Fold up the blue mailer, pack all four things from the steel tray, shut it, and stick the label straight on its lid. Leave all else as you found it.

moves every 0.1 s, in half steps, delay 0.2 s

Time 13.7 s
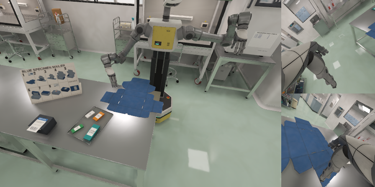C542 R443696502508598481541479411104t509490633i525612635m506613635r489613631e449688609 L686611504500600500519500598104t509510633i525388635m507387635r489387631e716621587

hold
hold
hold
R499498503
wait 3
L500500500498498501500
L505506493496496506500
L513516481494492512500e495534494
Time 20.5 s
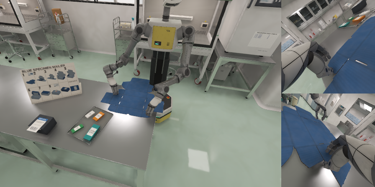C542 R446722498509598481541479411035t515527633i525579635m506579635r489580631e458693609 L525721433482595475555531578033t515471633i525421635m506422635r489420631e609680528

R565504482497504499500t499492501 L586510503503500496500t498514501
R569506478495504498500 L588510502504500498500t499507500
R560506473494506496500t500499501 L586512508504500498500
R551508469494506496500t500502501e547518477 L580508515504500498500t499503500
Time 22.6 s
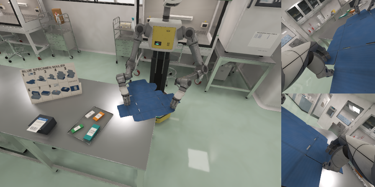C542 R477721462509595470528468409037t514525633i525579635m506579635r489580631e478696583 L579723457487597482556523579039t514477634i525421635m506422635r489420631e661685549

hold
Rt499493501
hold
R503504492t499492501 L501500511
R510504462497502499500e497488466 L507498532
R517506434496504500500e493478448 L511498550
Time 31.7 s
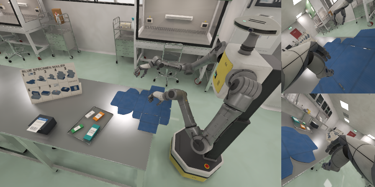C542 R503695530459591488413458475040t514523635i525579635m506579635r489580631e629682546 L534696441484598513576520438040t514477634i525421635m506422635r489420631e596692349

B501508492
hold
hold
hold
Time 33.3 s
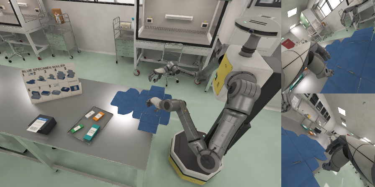C542 R537695511452587486417450475041t514522635i525579635m506580635r489580631e663694532 L529693421484596522559527424042t514478634i525421635m506420635r489420631e594678319

R590502443497496504500 L492488446505516502500
R590504443497494504500 L492490446505516502500t500501500i500499500m500499500r500499500
R592504442496494506500t500499500i500501500r500501500 L491490444504514503500
R589502446496494506500 L490490447504510500500
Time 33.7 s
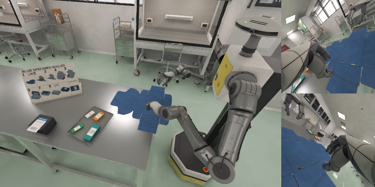C542 R556695498449584484420446474043t514521635i525580635m506581635r489581631e683697523 L527690409484595527549531419043t514479634i525420635m506420635r489419631e596664304

R567506459493494508500e578482469 L485490465505498493500
R540514472487494511500 L477494484508486485500
R524518482483494515500 L470500497507478479500
R519518484483494515500 L470500501508474476500
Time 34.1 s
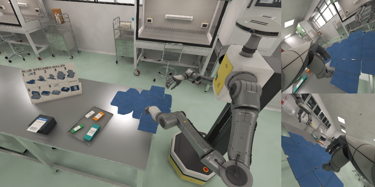C542 R574696487445581479424441472044t514521635i525581635m506581635r489582631e703694514 L524688399487594531544534417045t514480634i525419635m506419635r489418631e596649294

R521516483482496513500 L471498500508472476500
R521514483481496516500 L473498500507472479500
R521516483483496515500 L473498500507474479500
R519518484483496515500 L471498499507474479500
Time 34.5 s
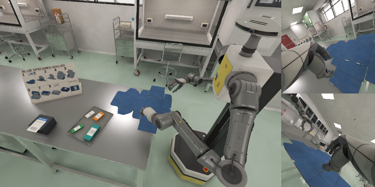C542 R578699482438571468432430478044t514521635i525581635m506581635r489582631e711689516 L518688398497593537564530429045t514480634i525419635m506419635r489418631e595654298

R518516482483494515500 L471498499509472478500
R519516484483494515500 L472498498508472476500
R519518484482496513500 L473498500507474477500
R518518482482496513500 L471498500507474479500
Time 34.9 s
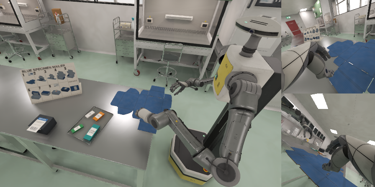C542 R581702477431559457441420485044t514520635i525581635m506581635r489582631e713684527 L511688398505590543582521446045t514480634i525419635m506419635r489418631e592659302

R516516483483494515500 L472500498509474478500
R516516483483494515500 L472498498509472478500
R518516482483496515500 L473500500507472479500
R518516482483496515500 L472500498507474479500
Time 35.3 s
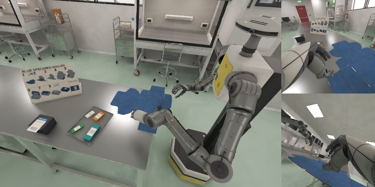C542 R585705473427544448451413495044t514520635i525581635m506581635r489582631e708680538 L505688398512585551593508465045t514480634i525419635m506419635r489418631e589663307

R517516481483494515500 L472498498508474476500
R515518481485494514500 L474500497508474476500
R509520482490496511500 L480502501507476477500
R504522480497498508500 L486504502506476475500
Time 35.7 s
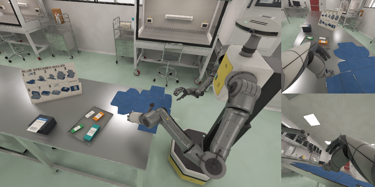C542 R588708469425529441461408506044t514520635i525581635m506581635r489582631e700681542 L499688398516579559598492485045t514480634i525419635m506419635r489418631e585665311

R500524482501498506500 L489506501507478472500
R498524483501500506500 L490506503507478472500
R497524484500500504500 L489508501507478472500
R497522484502500504500 L490508503507478472500
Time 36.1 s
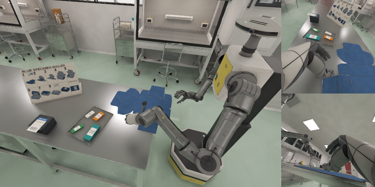C542 R589713465424521438467406509044t514520635i525581635m506581635r489582631e695685539 L495689398520572567596472501045t514480634i525419635m506419635r489418631e582667315

R498524483503500505500 L492508502507478472500
R498524483503500505500 L492506502507480472500
R498524483503500505500 L490506503507480472500
R498524483501500506500 L490506503507478472500
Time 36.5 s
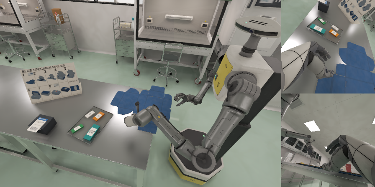C542 R588719461423518439471405508044t514520635i525581635m506581635r489582631e692689535 L492691399523563575586452515045t514480634i525419635m506419635r489418631e578667319

R497524484501498506500 L492506502507478472500
R498522486502498504500 L494508501508480474500
R500512491501500502500 L496504500504488485500
hold
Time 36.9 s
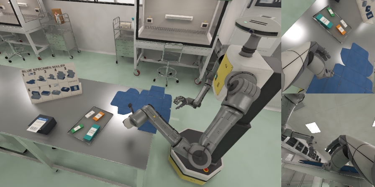C542 R588724457422515439476403507044t514520635i525581635m506581635r489582631e687693530 L490693400523553582571433524045t514480634i525419635m506419635r489418631e575668323

L503496501
R503500501 L503496501500500500500
hold
R496500502 L501500502499500498500
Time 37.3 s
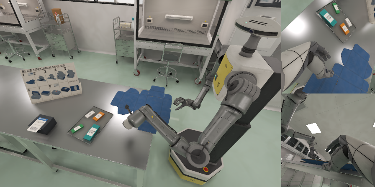C542 R587726456422515439477403507044t514520635i525581635m506581635r489582631e686694529 L489694400522550584564428526045t514480634i525419635m506419635r489418631e574668324

R473498509e475502508 L501500502499498494500
R454498515 L501502502498494487500t500501500i500499500m500499500r500499500
R460500513 L500506504499490479500
R477500507 L498508505498486472500t500501500
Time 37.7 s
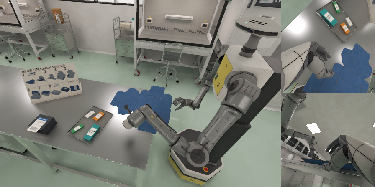C542 R585726457422515439477403507044t514520635i525581635m506581635r489582631e684694530 L489694400522549584562426527045t514480634i525419635m506419635r489418631e573668325

R487498506 L500508504498484468500t500501500i500499500m500499500r500499500
R487498506 L500508504498486468500t500501500
R487498504 L498508505498486468500t500502500i500498500m500499500r500498500
R487498504 L498508505497486466500i500499500r500499500
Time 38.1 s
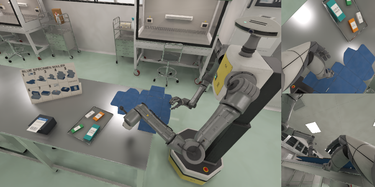C542 R578726459422515439477403507044t514520635i525581635m506581635r489582631e679695530 L488696400523546586543416533047t513481634i525418635m506418636r489417631e569666328

R487498504 L500510504497486466500t500502500i500498500m500498500r500498500
R487498504 L500510504496486469500i500499500r500499500
R487498504 L498508505496484469500i500499500r500499500
R487500504 L500508504498484468500t500501500i500499500m500499500r500499500
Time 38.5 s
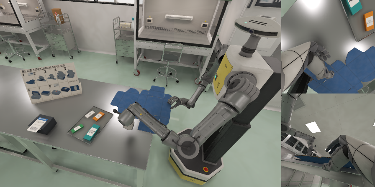C542 R575726460422515439476403507044t514520635i525581635m506581635r489582631e677695530 L488698401525540588517409537050t513482634i525416635m506416636r489416631e563664333

R487500504 L500508504498486468500t500502500i500498500m500499500r500498500
R489498505 L500508504497488470500
R495498503 L500504504498492481500
L501500502
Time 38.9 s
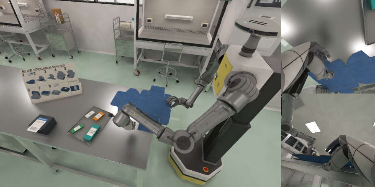C542 R571726461422515439477403507044t514520635i525581635m506581635r489582631e674695530 L487700402524536590489408539053t513484634i525415635m506414636r489414631e558662339

R503498501
hold
Rt501503500i500498500m500498500r500498500
Rt501506500i500495500m500495500r500495500
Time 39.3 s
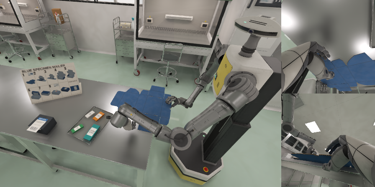C542 R570726461422515439477403507044t514520635i525581635m506581635r489582631e673695530 L487701403524534591480410539054t513485634i525414635m506414636r489413631e556661341

Rt501506500m500495500r500495500
Rt501506500i500495500m500495500r500495500
Rt501505500i500495500m500495500r500495500
Rt501505500i500495500m500495500r500495500
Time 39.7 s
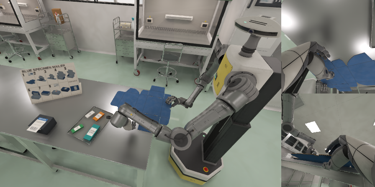C542 R570726461422515439476403507035t514525635i525577635m506576635r489578631e673695530 L487701403524534591480410539054t513485634i525414635m506414636r489413631e556661341

Rt501505500i500495500m500495500r500495500
Rt501505500i500495500m500495500r500495500
Rt501505500i500495500m500495500r500495500
Rt501505500i500495500m500494500r500495500
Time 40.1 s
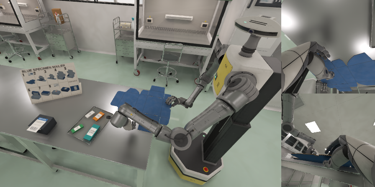C542 R570726461422515439476403507023t515532635i525571635m506570636r489571631e673695530 L487701403524534591480410539054t513485634i525414635m506414636r489413631e556661341

Rt501505500i500495500m500494500r500495500
Rt501505500i500495500m500494500r500495500
Rt501505500i500495500m500494500r500495500
Rt501505500i500495500m500494500r500499500
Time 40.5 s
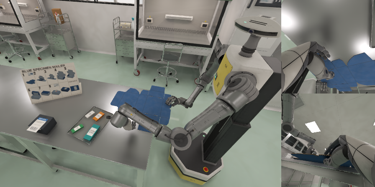C542 R570726461422515439476403507010t516538635i525565635m506563636r489565631e673695530 L487701403524534591480410539054t513485634i525414635m506414636r489413631e556661341

Rt500500499i500494500m500500499
Rt500503499i500497500m500497499r500498499
Rt501513495i498495497m500494497
Rt503523491i497491495m500491496r500496499
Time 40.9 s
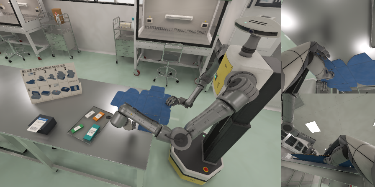C542 R570726461422515439477403506003t517540635i525558636m506560637r489563632e673695530 L487701403524534591480410539054t513485634i525414635m506414636r489413631e556661341

Rt503530487i497488494m499489495r500495498
Rt503528488
R503476501t503527488m499489495r500495498
R501442502499500498500t503527488
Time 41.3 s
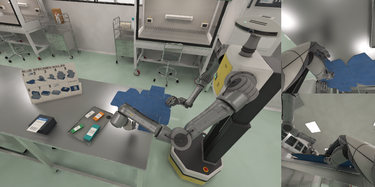C542 R570726461422515439477403506000t517543634i524556634m507559636r489562632e673695530 L487701403524534591480410539054t513485634i525414635m506414636r489413631e556661341

R501422502t503527488
R504418500498500496500t502527488i499487494e527482525
R503418501t502527488m499490495e527484520
R503418501499500498500t502526488r500499500e528488511
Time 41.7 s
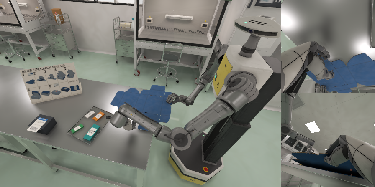C542 R570716461422515439476403506000t517544634i523557635m507558636r489560631e678693533 L487701403524534591480410539054t513485634i525414635m506414636r489413631e556661341

R503418501499500498500t502527488e528492507
R503420501t502527488e525494501
R503442501t502526488r500498499e515498499
R503474501498500501500t502526488e504498500
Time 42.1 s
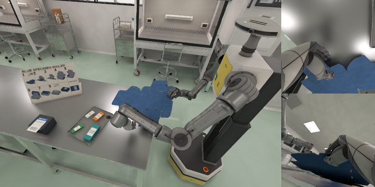C542 R570698461423518439473404506000t517544634i526557635m507558636r489559631e684690536 L487701403524534591480410539054t513485634i525414635m506414636r489413631e556661341

Rt502526489
Rt502526489r500499500
Rt502526489
Rt502526488 L505514524499500498500
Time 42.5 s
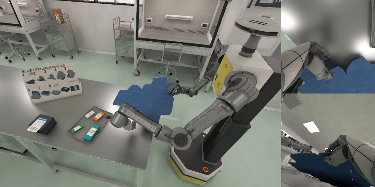C542 R570691461423518439472404507000t517544634i526557635m506558636r489559630e687690536 L487701403524534591480410539054t513485634i525414635m506414636r489413631e556661341

Rt501526488r500498499 L508538558500500496500
Rt501526488 L512548581500500496500
Rt501526488 L518544584t500499500i500501500m500501500r500501500
Rt501526488 L527530578t500497500r500502500
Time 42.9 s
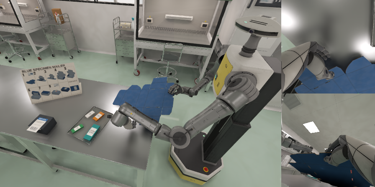C542 R570691461423517439473404507000t518544634i526557635m506558636r489559631e687690536 L487706409525534591479411539055t513485634i525414635m506414636r489413631e555662346

R504498500t501526488r500499500 L533512573498500501500t500499500r500501500
Rt501526488 L537500567t500498500i500503500m500502500r500503500
Rt501526488i496485493 L536494565t500493499i499504500m500503499r500504500
Rt501526488r500498499 L536494565t500499500i500501500m500501500r500501500
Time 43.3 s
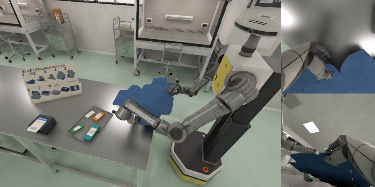C542 R570691461423517439473404507000t518544634i526557635m506558636r489559631e687690536 L492713426525534590478411540052t513483634i525414635m506415636r489414631e556668355

Rt501526488 L535496563t500499500i500502500m500502500r500502500
Rt501526488 L526496545t500491499i500506500m500503500
Rt501526488 Lt502480496i499512498m500506499r500503500
Rt501526488r500499500 Lt500502500i500499500m500501500r500501500
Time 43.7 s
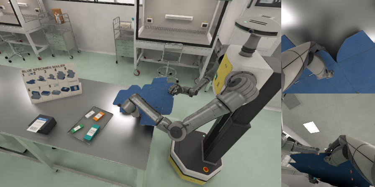C542 R570691461423517439473404507000t518544634i527557635m506558636r489559631e687690536 L500712441525535590478411540047t514480634i525417635m506417635r489417631e559672360

Rt501526488 Lm500498500
Rt501526488 L503498501t499508502i501497501m500499501
Rt501526488m499490494 Lt500497500i500504500m500504500
Rt501526488r500498499 Lt501495500
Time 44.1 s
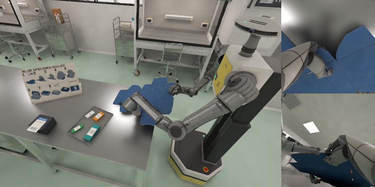C542 R570691461423517439473404507000t518544634i527557635m506558636r489559631e687690536 L501712442526534590478411540039t514476634i525420635m506420635r489419631e559672361

Rt501526488 Lt501495500i500505500m500505500
Rt501526488i495485493m500490495 Li500504500m500505500
Rt501526488r500499500 Lt500497500i500504500m500505500
Rt501526488 Lt500497500i500505500m500505500
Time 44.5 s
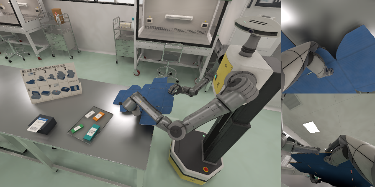C542 R570691461423517439473404507000t517544634i527557635m506558635r489559631e687690536 L501712443526534590478411540032t515473634i525425635m506424635r489419631e559672361

Rt501525489 Lt500497500m500505500
Rt500525489 Lt500497500i500505500m500505500
Rt500525489r500498499 Lt500497500i500505500m500505500
Rt500525489 Lt500497500i500505500m500505500
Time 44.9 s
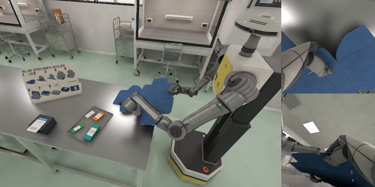C542 R570691461423517438473404507000t518544634i524558635m507558636r489559631e687690536 L501712443526534590478411540022t515469634i525431635m506431635r489419631e559672361

Rt500525489 Lt500497500i500505500m500505500
Rt500525489r500499500 Lt500497500i500505500m500505500
Rt500525489 Lt500497500i500505500m500505500
Rt500525489 Lt500497500i500505500m500505500
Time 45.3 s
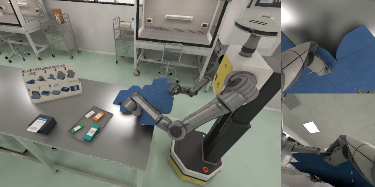C542 R570691461423517438473404507000t518544634i524558635m507558636r489558631e687690536 L501712443526534590478411540012t516466634i525437635m506437635r489419631e559672361

Rt500525489 Lt501497500i499500500m500505500
Rt499525489 Lt501497501i500499500m500501500
Rt499525489 Lt501497500
Rt499525489 Lt500500499i500501500m500502499
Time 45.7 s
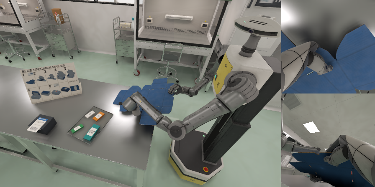C542 R570691461423517438473404507000t518544634i524558635m507558636r489558631e687690536 L501712443526534590478411540003t516462634i525442636m506443636r489419631e559672361

Rt499525489 Lt501490496i499508497m500507497r500502500
Rt499525489 Lt502480492i498513495m499509496r500503499
Rt499525489 Lt503474489i497513494m499510495r500504499
Rt499525489 Lt502475489r500504500
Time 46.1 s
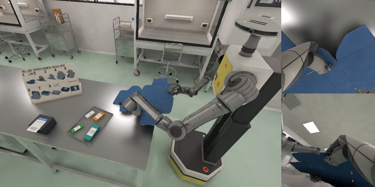C542 R570691461423517438473404507000t518544634i524558635m507558636r489558631e687690536 L501712443526534590478411540001t517460634i525443635m507443636r489419631e559672361

Rt499525489 Lt502476490
Rt498525489 Lt502477490m500510495
Rt498525489 Lt502477489i499513494r500502500
Rt498525489 Lt502477489
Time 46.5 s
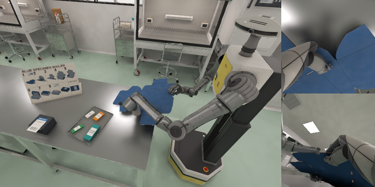C542 R570691461423517438473404507000t518544634i524558635m507558636r489558631e687690536 L501712443526534590478411540000t517458633i523444635m506444636r489424631e559672361

Rt498525489 Lt501477489m498511494r500502500
R499508498499500498500t498525489 L500498500503502510500t501477490
R497522499499500494500t498525489 L496500500507506523500t501477490
R498530501498500492500t498525489 L496500500508510531500t501477490r500501500
R498532501498500492500t498525489 L494498501508510534500t501477490i498512494m500510495r500503499
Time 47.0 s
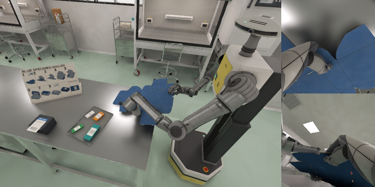C542 R570692461423517438472404508000t518544634i524558635m507558636r489558631e687690536 L500712443526534590481410539000t517458633i524444635m506444636r489427631e559673360

R497532499498500492500t497525489 L494498501508510536500t501478490
R496534500497500490500t497525488i498485493 L494498501510512535500t501478490i498513494m500509495r500503500
R496534502497500490500t497525488 L494500501510512535500t501478490i498514494
R498532501500500491500t497526488i498486494 L494500501510512535500t500478491m500508496
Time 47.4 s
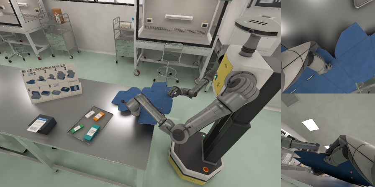C542 R570699461424521438467406509000t517544634i524557635m507558636r489558631e686690535 L498712443524535591506406534000t517457633i524443635m506445635r489429630e563676357

R498532501500500491500t497527488i498487494 L494500501511512537500t500478491m500507496r500502500
R498532501497500490500t497527488i498488495 L493498499511512537500t500478490r500502500
R498530501497500488500t497527488i497489495 L498500496510512535500t500477490r500502500
R500528500498500487500t497527488r500498499 L505502496508512536500t500477490i497516493r500502500
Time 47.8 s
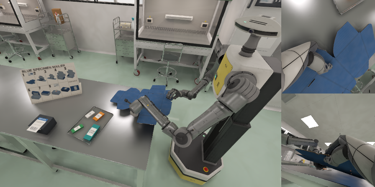C542 R569706462426525437461409510000t517543634i525556634m507558636r489558631e685691534 L496713443523534591533409526000t517458633i525442635m506446635r489431631e568679353

R501526502498500487500t497527488 L510506497509514538500t500477490m500505497r500502500
R499526503498500487500t497527488 L513506498511514537500t500477490r500502499
R496522502498500487500t497527488 L513504498510514535500t500478490r500502499
R496518500498500487500t497528488 L514504498510514535500t500479491i498519492
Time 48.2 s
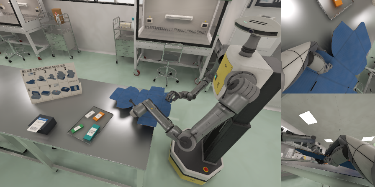C542 R568713462429529437453412512000t517542634i524556634m507558636r489559631e685692533 L496714443523535591558420516000t517457633i524441635m507447634r489434631e574682349

R496514500497502488500t497528488 L519500498510514535500t499479491
R494508501497502488500t497528488i499491496 L519498498508514536500t499480491m499506497e526508476
R493504499498500492500t497528487 L521496499508514536500t499481492
R495500498500500496500t497529487 L524492499510516535500t499481492i498521491
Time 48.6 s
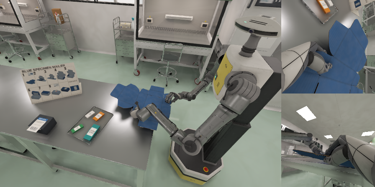C542 R568718462431534436446417514000t517542634i524555634m507558635r489560631e686692532 L498714442522534591577437505000t518456633i523439636m507446635r489436630e581686346

Rt497529487i498493497 L526492499510516535500t498482492m499507496
Rt497529487 L526492499510514535500t498482492m499508496
Rt497529487 L526492499508514536500t498482492i495519492
Rt497529488 L525494497508516536500t498481492i495517493m499509495
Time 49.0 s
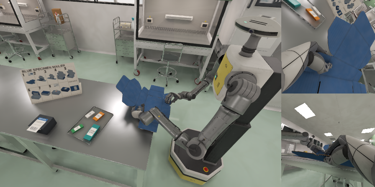C542 R568719462433537436443419514000t517542634i525554634m507557635r489559631e687692531 L501713441522534591591459493000t518455632i526440636m507445636r489436630e586687340

Rt497528488 L527494496509516533500t498481492
Rt497529488r500497499 L527496496509514533500t498481492
R497498499t497529487 L531498496510514535500t498481491
Rt497529487 L534500497509514533500t498481491m500510494
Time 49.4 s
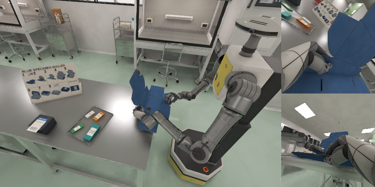C542 R568719462433537436443419514000t517542634i525555634m507557635r489560631e687692531 L506711440523534591597485482000t518456633i524442636m506444636r489436630e589685334

Rt497528487 L537504493508514534500t498480491i497515493m500511494e499486479
Rt497528487 L539508494508516534500t498480491e529520506
Rt497528487 L540510496509516533500t498480491i498513494
Rt497529487i498493497 L540512496509516533500t498479491
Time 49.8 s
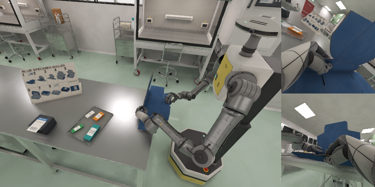C542 R568719462433537436443419514000t517542634i525555634m507557635r489560631e687692531 L511712439522535591595512473000t517457633i524444635m507443636r489436630e588681327

Rt497528487 L539518497509516533500t498479491i499511495
Rt496528488 L535524499511516532500t498478491m498514493
Rt496528488m499491496r500496499 L527520500509512522500t498478491i498510496
Rt496528488 L520510504504508509500t498478491i498509496
